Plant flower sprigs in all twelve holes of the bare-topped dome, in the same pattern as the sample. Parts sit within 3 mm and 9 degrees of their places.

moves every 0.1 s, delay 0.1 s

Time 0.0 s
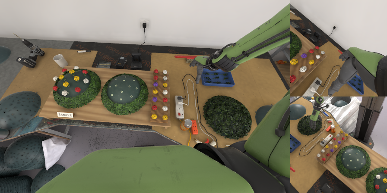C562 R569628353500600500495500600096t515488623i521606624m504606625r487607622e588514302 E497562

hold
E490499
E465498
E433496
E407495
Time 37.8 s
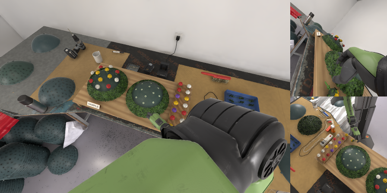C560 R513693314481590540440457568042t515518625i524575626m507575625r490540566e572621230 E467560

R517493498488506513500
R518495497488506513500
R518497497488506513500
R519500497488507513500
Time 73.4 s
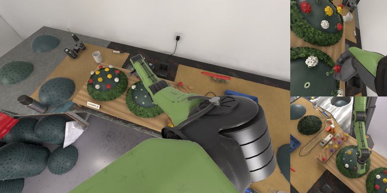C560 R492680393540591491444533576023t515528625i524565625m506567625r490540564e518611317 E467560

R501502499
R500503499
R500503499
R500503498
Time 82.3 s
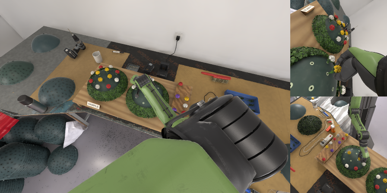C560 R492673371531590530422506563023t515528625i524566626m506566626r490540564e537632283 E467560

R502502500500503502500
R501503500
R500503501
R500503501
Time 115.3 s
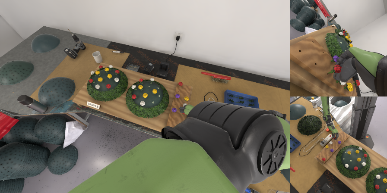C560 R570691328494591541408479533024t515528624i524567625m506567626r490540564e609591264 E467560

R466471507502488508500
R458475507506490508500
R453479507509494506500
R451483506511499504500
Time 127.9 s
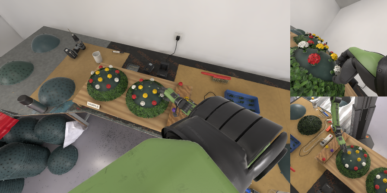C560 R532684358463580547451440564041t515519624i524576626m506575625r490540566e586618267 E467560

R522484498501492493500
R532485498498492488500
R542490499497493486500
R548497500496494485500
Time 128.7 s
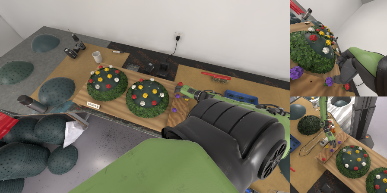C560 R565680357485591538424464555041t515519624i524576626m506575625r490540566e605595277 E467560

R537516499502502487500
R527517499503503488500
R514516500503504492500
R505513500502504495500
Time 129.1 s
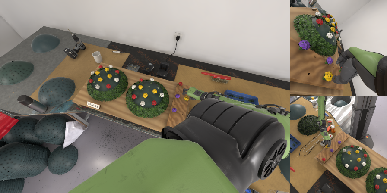C560 R580687357503591541421477557041t515519624i524576626m506575625r490540566e605594277 E467560

R501507500
R500502500
hold
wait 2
R499505500500503500500
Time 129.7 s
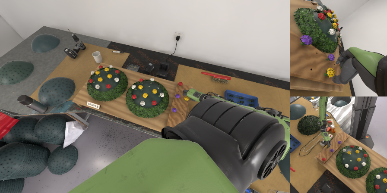C560 R581689357506590542422478559041t515519624i524576626m506575625r490540566e603597275 E467560

R499511500500505500500
R499515500500507500500
R499515500500507500500t500505500i500494499m500496500
R499512500500505500500t500513500i500486499m500489500
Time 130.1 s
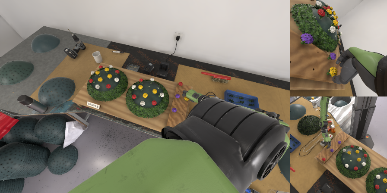C560 R581693357509590542426478564041t515519624i524576626m506575625r490540566e601601273 E467560

R499509500500503500500i500487500m500489500
R500505500t500501500i499500500m500499500
Rt501500500i499502500m500501500r500500499
R501501500500500500500t501500499r500500498
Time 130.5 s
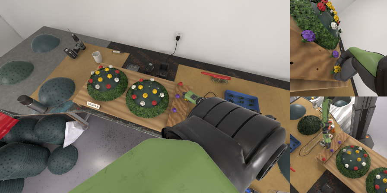C560 R581697357511590541430478567023t514527625i524565626m506567626r490540566e598606273 E467560

Rt500503500i500497500m500497500
hold
hold
hold
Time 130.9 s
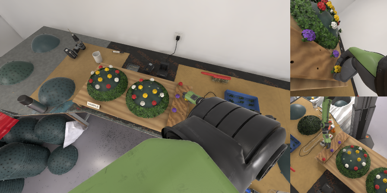C560 R581697357511590541430478568024t515527625i524566626m506567626r490540564e597606272 E467560

Rt501503499
R500499500
R500493500500498500500
R499486501500496500500
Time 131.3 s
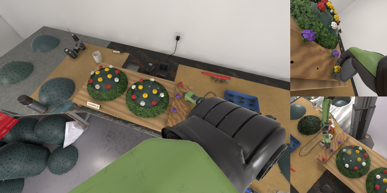C560 R581697357511590541430478568023t515527625i524565626m506567626r490540564e598606273 E467560

R497476503497496499500
R492469506494498499500
R478466510493503499500
R465467513494507498500
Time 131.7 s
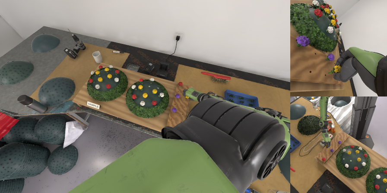C560 R579688358510592538426481565023t515528624i524565626m506567626r490540564e604596276 E467560

R456470514498510499500
R452475513502512500500
R449480513504513501500
R448484514505513501500
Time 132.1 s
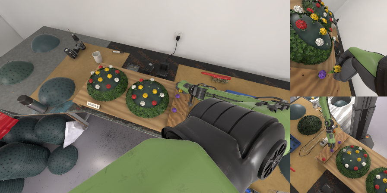C560 R563676363516593533436485575023t515528624i524565626m506567626r490540564e605592281 E467560

R446487516503514501500
R446490518500514500500
R445492520495513499500
R446494521492511499500
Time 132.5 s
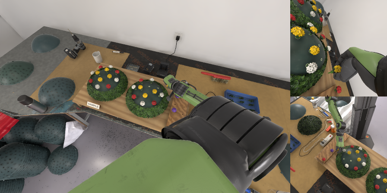C560 R543670369521592533450481585023t515528624i524565626m506567626r490540564e588613279 E467560

R449497521489509501500
R454500520489508503500
R462503516489506504500
R472507511491505503500
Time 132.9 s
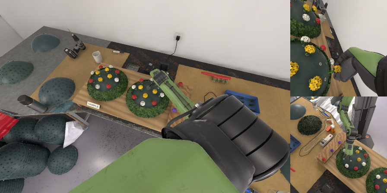C560 R519669378524596515465494594023t515528624i524565626m506567626r490540564e559627288 E467560

R484510506494504502500
R493510501497502502500
R498506499
hold
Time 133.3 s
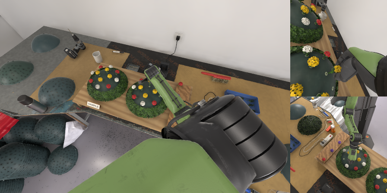C560 R511672381521598504471502596023t515528624i524565626m506567626r490540564e547627293 E467560

R500500500500500500500
hold
R500500500
R500501499501498499500
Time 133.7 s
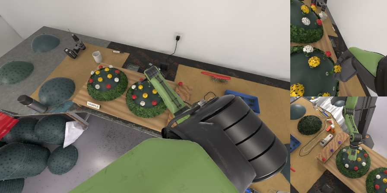C560 R510673381521598504471502596023t515528624i524565626m506567626r490540564e547627293 E467560

R500502498501497499500
R500503498
R500503499
R500503500
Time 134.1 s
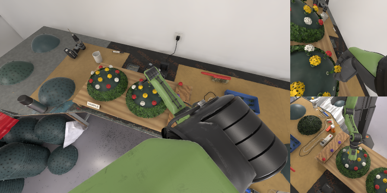C560 R510673380521598505468502595023t515528624i524565626m506567626r490540564e547628292 E467560

R499504500500499500500
R499504500
R500503499
hold
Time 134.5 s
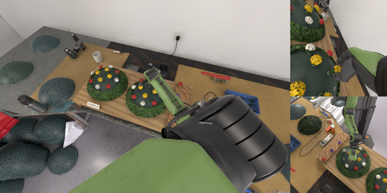C560 R510675380521597506467502595023t515528624i524565626m506567626r490540564e547628292 E467560

hold
hold
hold
R499501499
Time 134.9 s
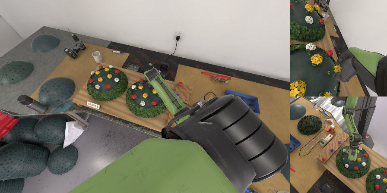C560 R510675380521598506467502595023t515528624i524565626m506567626r490540564e547628292 E467560

R499504499
R499507498500499500500
R500508498501499500500
R500507498501499500500t500501500
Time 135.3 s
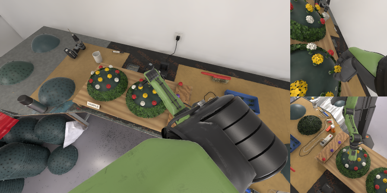C560 R510677380521598506467502594023t515528624i524565626m506567626r490540564e547628291 E467560

Ri500499500m500499500
R499500499500500500500t500499500i500501500m500501500
Rt500498500i500503500m500503500
Rt500496500i500504500m500504500
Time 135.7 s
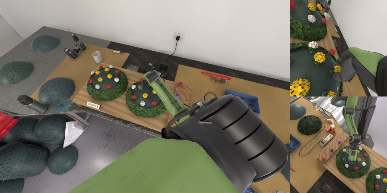C560 R510679379521598507466501594024t515527625i524565626m506567626r490540564e547628291 E467560

Rt500495500i500506500m500505500
Rt500493500i500508500m500506500r500500501
hold
Rr500500502
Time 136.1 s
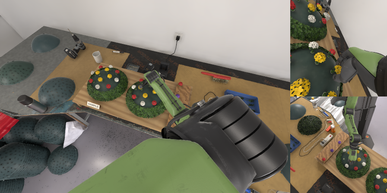C560 R510679379521598506466501594033t515523625i524570626m506571626r490540564e547628290 E467560

Ri500501500r500500501
R500497501
R501492502500501500500
R505486504501502499500
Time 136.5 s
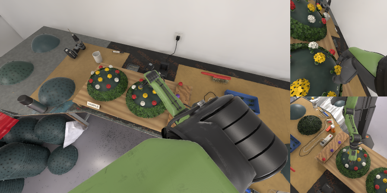C560 R510678379521598506466501594041t515519624i524576626m506575626r490540566e547628291 E467560

R515485506504502499500
R528488507508501499500
R540495508510500498500
R548501508510500498500
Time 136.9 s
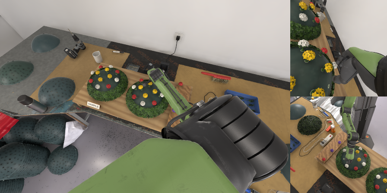C560 R517673382522597512468496595041t515519624i524576626m506575626r490540566e554627291 E467560

R550505508509500498500
R550508508508500499500
R549509508507499499500
R550510508506499500500
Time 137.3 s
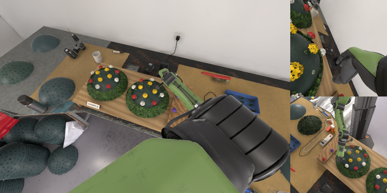C560 R539675386525593526468483593041t515519624i524576626m506575626r490540566e570622288 E467560

R549511508506498500500
R549513508505498500500
R547514507504498500500
R543515507504499501500
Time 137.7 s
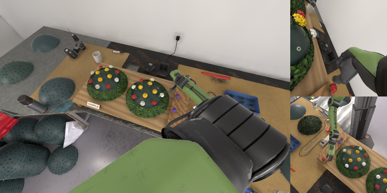C560 R560680389524591534465476591041t515519624i524576626m506575626r490540566e582615288 E467560

R535517506503499501500
R525517505503499500500
R514515503502499500500
R506511502
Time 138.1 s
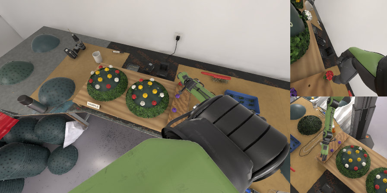C560 R573687392522590538464471589041t515519624i524576626m506575626r490540566e583613290 E467560

hold
hold
hold
R499505500
R499511500
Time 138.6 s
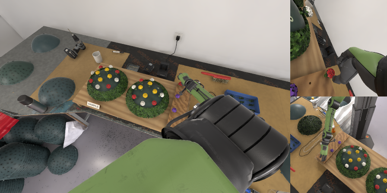C560 R574689392522590539464471588041t515519624i524576626m506575626r490540566e581614291 E467560

R499515499
R499515500t500505500i500495500m500495500
R500513500500501500500t500513500i500487500m500487500
R500508500i500487500
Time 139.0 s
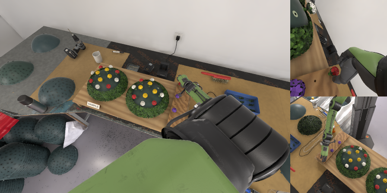C560 R574695392522590539464471588040t515519625i524575626m506574626r490540566e576617292 E467560

R500504500t500502499i500498499m500498499
Rt500501499i500501499m500500499r500500499
hold
Ri500499500r500500498
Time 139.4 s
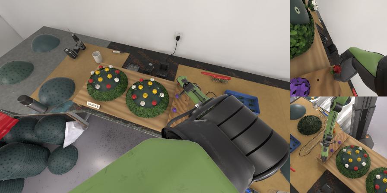C560 R574697392522590538464471589026t515526624i524567625m506567625r490540566e574617294 E467560

hold
hold
R500494500
R500488500
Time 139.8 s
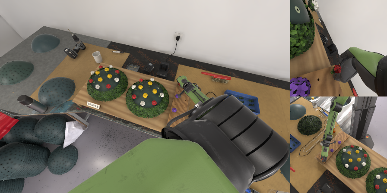C560 R574697392522590538464471589025t515527624i524566625m506567625r490540564e573617294 E467560

R499482500498503501500
R496480501496508503500
R490480501494512504500
R485482499493515504500
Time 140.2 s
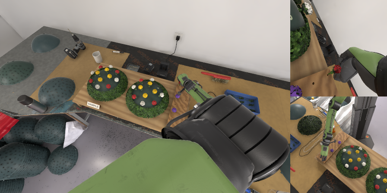C560 R573691392522591535470473591025t515527624i524566625m507567625r490540564e579615291 E467560

R481484498493516504500
R479486497493516504500
R478488496493516504500
R478489496493517504500
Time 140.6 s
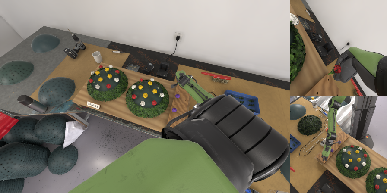C560 R566684391523595520493481598025t515527624i524566625m507567625r490540564e579615292 E467560

R478489496493517505500
R477490495493516505500
R477491495492516504500
R478492495492516504500
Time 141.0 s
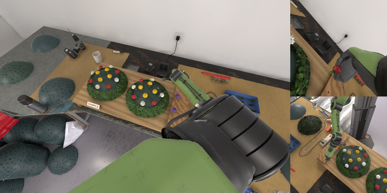C560 R557680388519598505518491598025t515527624i524566625m507567625r490540564e572618295 E467560

R478493496492516505500
R479494495492515505500
R479495495492515505500
R480496494492516505500
